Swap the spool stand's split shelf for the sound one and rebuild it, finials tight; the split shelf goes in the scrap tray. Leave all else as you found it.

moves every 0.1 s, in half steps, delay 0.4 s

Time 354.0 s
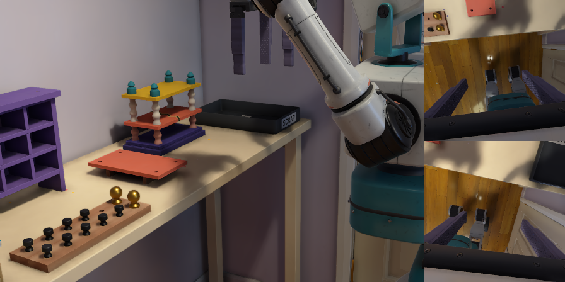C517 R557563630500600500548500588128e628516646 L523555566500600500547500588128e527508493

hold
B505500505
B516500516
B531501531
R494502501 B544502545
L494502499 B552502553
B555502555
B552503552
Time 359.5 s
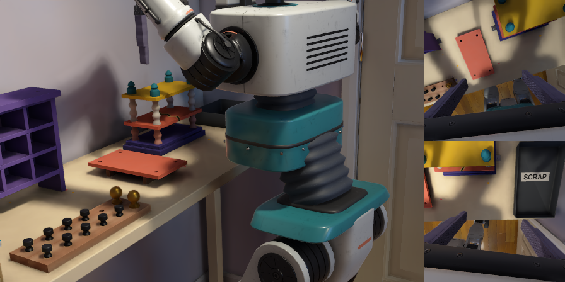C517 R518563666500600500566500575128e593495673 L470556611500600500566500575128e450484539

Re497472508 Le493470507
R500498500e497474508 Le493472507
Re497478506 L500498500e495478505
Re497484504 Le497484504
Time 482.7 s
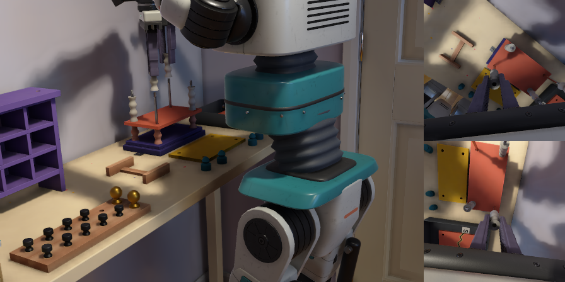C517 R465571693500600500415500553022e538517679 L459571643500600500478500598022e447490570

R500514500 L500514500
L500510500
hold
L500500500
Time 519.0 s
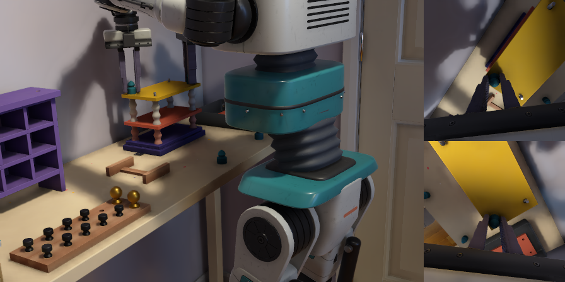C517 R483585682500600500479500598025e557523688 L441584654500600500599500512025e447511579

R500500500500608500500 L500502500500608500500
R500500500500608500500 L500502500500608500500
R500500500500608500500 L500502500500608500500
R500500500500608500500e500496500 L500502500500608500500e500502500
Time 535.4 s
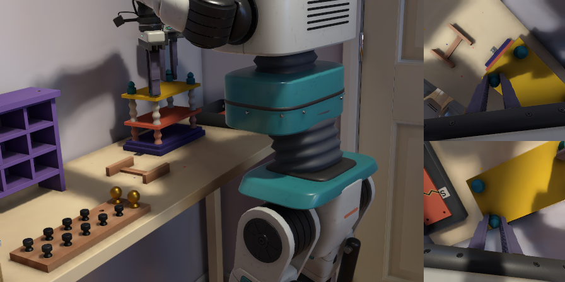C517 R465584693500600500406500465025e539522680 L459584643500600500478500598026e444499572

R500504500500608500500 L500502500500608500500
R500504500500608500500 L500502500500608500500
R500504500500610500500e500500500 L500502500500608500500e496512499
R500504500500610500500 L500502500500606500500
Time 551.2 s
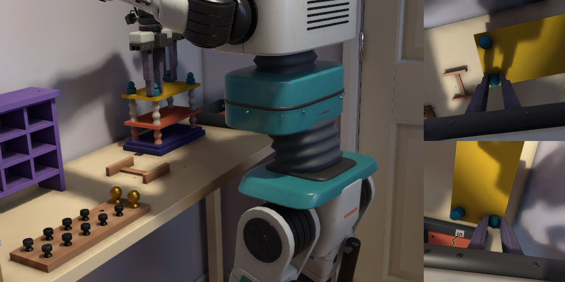C517 R465584693500600500416500555026e539523680 L459584643500600500566500575026e441504571

R500500500500608500500 L500500500500606500500e498510502
R500500500500608500500 L500500500500608500500
R500500500500606500500e500498500 L500500500500608500500e498510500
R500500500500606500500 L500500500500608500500
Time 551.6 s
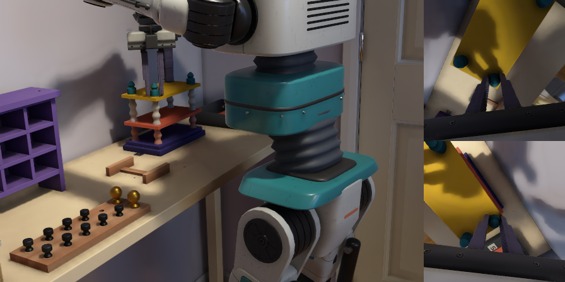C517 R465585693500600500484500599026e539523680 L459584643500600500600500502026e440507571

R500500500500608500500 L500500500500608500500
R500500500500608500500e500498500 L500500500500608500500e500506502
R500500500500608500500 L500500500500608500500
R500500500500608500500 L500500500500608500500
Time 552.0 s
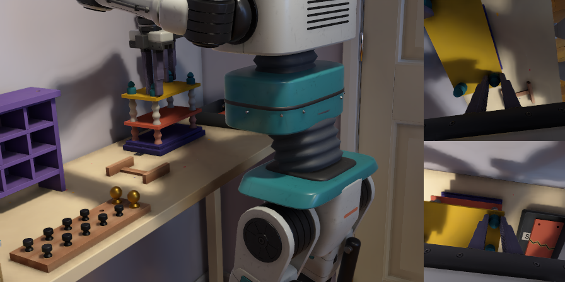C517 R465585693500600500562500579026e539523680 L459584643500600500570500428026e440510571

R500500500500608500500 L500500500500608500500e500506502
R500500500500608500500 L500500500500608500500
R500500500500608500500 L500500500500608500500
R500500500500608500500e498498500 L500500500500608500500e500502500
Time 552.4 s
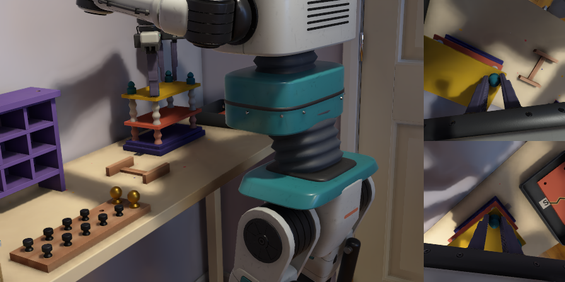C517 R465585693500600500600500508026e539523680 L459585643500600500494500400026e439512571

R500500500500608500500 L500500500500608500500
R500500500500600500500 L500500500500600500500
R500500500500562500500 L500500500500562500500
hold
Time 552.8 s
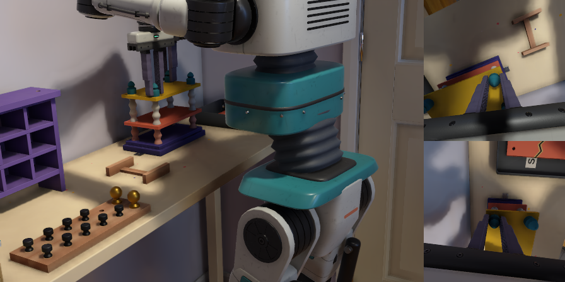C517 R465585693500600500573500432026e539525680 L459585643500600500422500437026e439514571

R500500500500504500500
hold
hold
R500500500500498500510 L500500500500500500510
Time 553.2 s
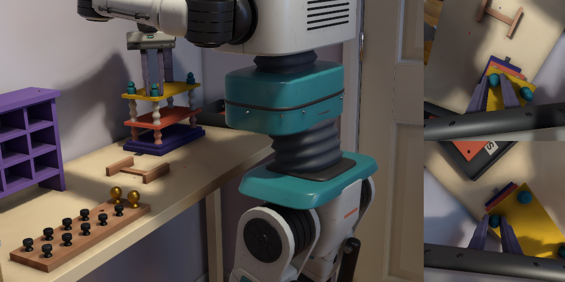C517 R465585693500600500514500401026e539525680 L459585643500600500400500500026e439515571

R500500500500498500508 L500500500500500500508
R500500500500500500500
hold
hold
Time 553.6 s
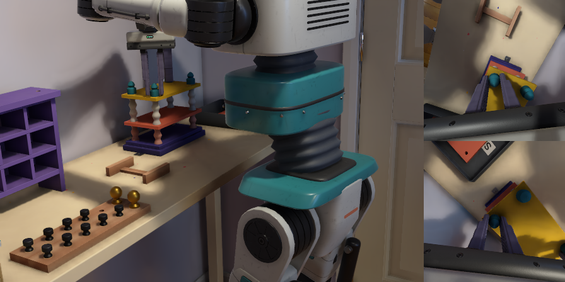C517 R465585693500600500512500401026e539525680 L459585643500600500400500501026e439515571

hold
R500500500500492500500 L500500500500492500500
R500500500500454500500e500494500 L500500500500454500500e500492498
R500500500500414500500 L500500500500414500500
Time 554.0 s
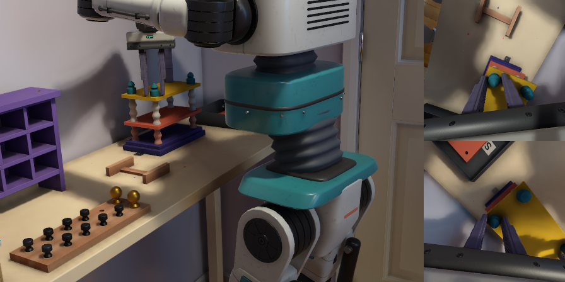C517 R465585693500600500513500401034e539525680 L459585643500600500400500501034e439515571

R500500500500396500500 L500500500500396500500
R500502500500392500500 L500500500500392500500e500492498
R500502500500392500500 L500500500500392500500
R500500500500392500500e498492500 L500500500500392500500e500498500
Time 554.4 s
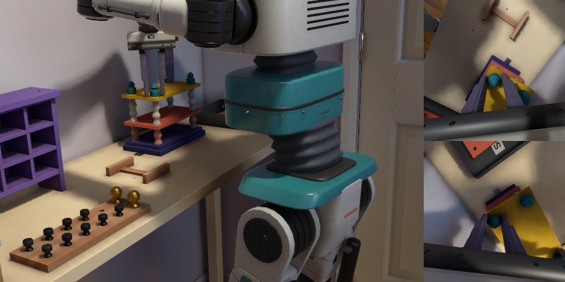C517 R465585693500600500537500407034e539524680 L459585643500600500403500476034e439515571

R500500500500392498500 L500500500500392500500e502490500
R500498500500392500500 L500500500500392500500
R500498498500392500500 L500500500500394500500e504486503
R500500500500394500500 L500500500500394500500
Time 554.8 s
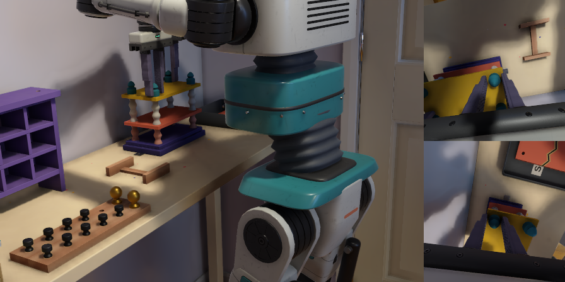C517 R465585693500600500593500464034e539525680 L459585643500600500451500413034e439513571

R500500500500394500500 L500500500500392500500
R500500500500392498500e498494500 L500500500500392500500e504490503
R500500500500392498500 L500500500498392500500
R500500500500400500500 L500500498500400500500
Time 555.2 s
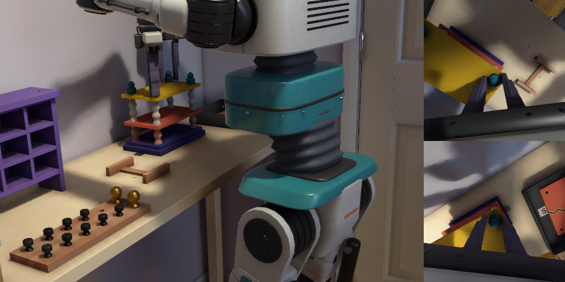C517 R465585693500600500590500544034e539524680 L459585644500600500531500405034e439511571

R500502500500438500500 L500500500500438500500
R500500500500478500500
L500500500
R500500500500502500466 L500500500500500500466
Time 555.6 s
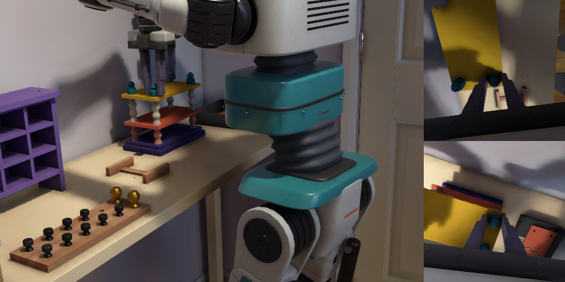C517 R465585693500600500529500596034e538523680 L459585643500600500591500458034e440509571

L500500500
hold
hold
hold
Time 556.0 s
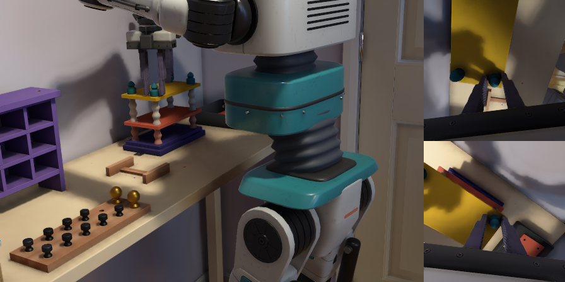C517 R465585693500600500511500599034e539523680 L459585643500600500597500475034e440509571

hold
R500500500500506500500 L500500500500506500500
R500500500500538500500 L500500500500540500500e500500500
R500500500500574500500 L500500500500576500500
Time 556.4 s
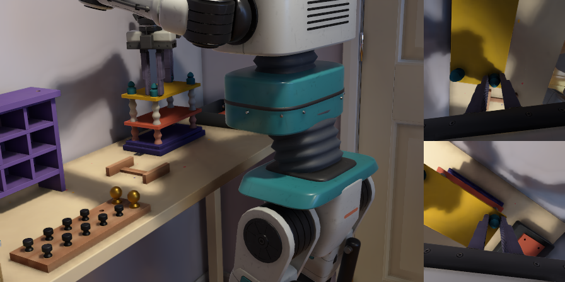C517 R465585693500600500512500599026e539523680 L459585643500600500597500475026e440509571

R500500500500590500500e500496500 L500500500500590500500e500504502
R500500500500592500500 L500500500500592500500
R500500500500594500500 L500500500500592500500
R500500500500594500500 L500500500500594500500e498508500
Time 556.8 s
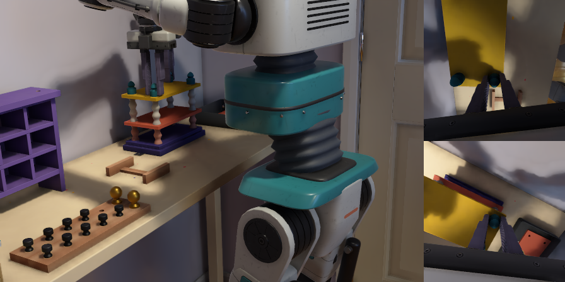C517 R465585693500600500532500595026e539523680 L459585643500600500589500455025e440509571

R500500500500594500500 L500500500500596500500
R500500500500596500500 L500500500500596500500
R500500500500598500500e502496500 L498500500500596500500e500504502
R500500500500596500500 L498500500500596500500
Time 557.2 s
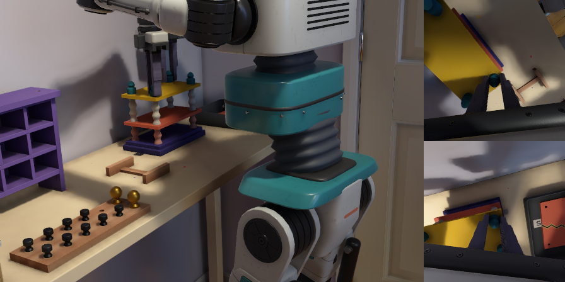C517 R465585693500600500586500552025e538523680 L459585643500600500540500408026e440511571

R500500502500594500500 L500500500500594500500
R500500500500594500500 L500500500500596500500e498504498
R500500500502596500500 L500500500500596500500
R500500500500590500500 L500500500500588500500
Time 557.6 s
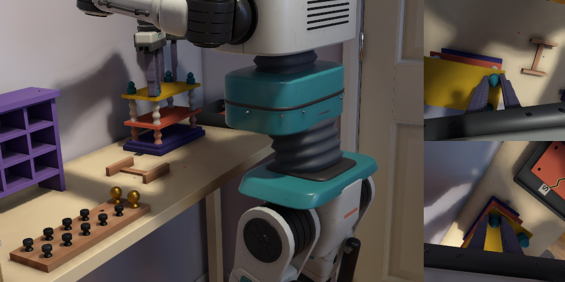C517 R465585693500600500599500483026e538524680 L459585643500600500470500405026e439512571

R500500500500556500500 L500500500500554500500
R500500500500520500500 L500500500500522500500
hold
hold
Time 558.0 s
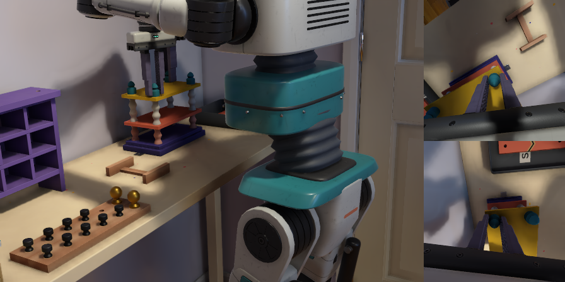C517 R465585693500600500564500423026e539524680 L459585643500600500415500447026e439514571

R500500500500544500500e500494502 L500500498500502500500
R500500500500582500500 Le499494496
R500500500500560500500
R500500500500524500500
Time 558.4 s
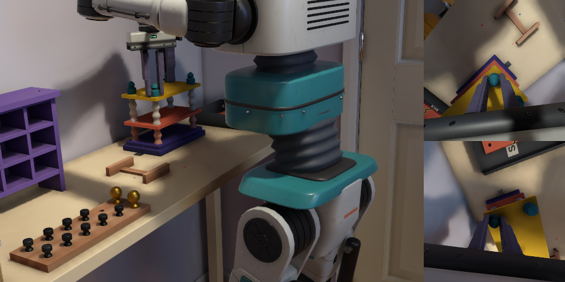C517 R465585693500600500550500414025e538525680 L459585644500600500408500461025e439515571

hold
hold
R500500500500502500526 L500500498500502500527
hold
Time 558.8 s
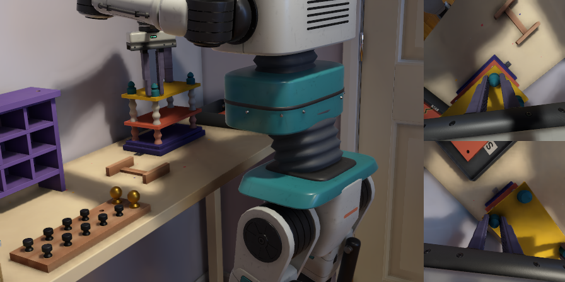C517 R465585693500600500514500401026e539524680 L459585644500600500408500461025e439514571

hold
hold
hold
hold
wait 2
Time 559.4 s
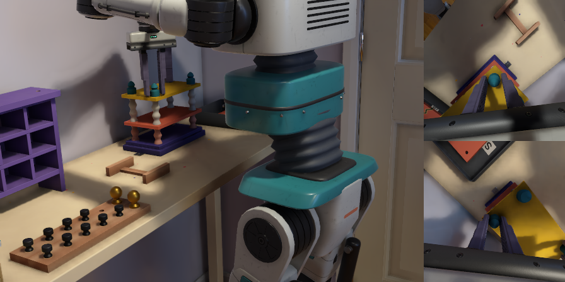C517 R465585693500600500513500401026e539524680 L459585643500600500408500462044e439514571

hold
hold
R500494500
R500460500 L500492500
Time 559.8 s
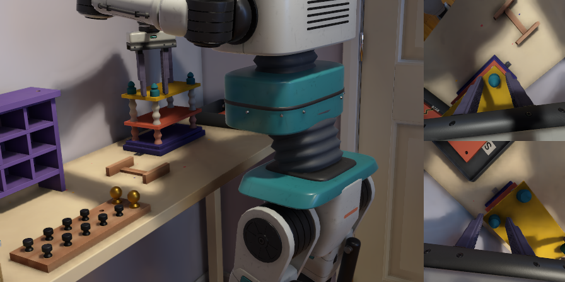C517 R465585693500600500513500401052e539524680 L459585643500600500407500462052e439514571

R502424498500498500500 L500478500
R513406496500488500500 L500456500
R527406494500478500500 L500438498
R554422491500474500500 L505422493
R577444486500474500540e572472532 L509414481500500500540e502452486
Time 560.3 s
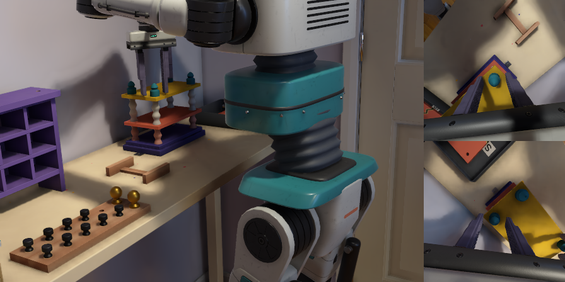C517 R465581693500600500513500401052e538522680 L459584643500600500407500462052e439514571

R595464483500472500540e596466535 L514422459500500500540
R606478480498472498540e609458527 L520436440500500500540
R606486480498474498540e609460517 L522454428498500500540
R598488479498476498540e595482511 L522472426498500500540
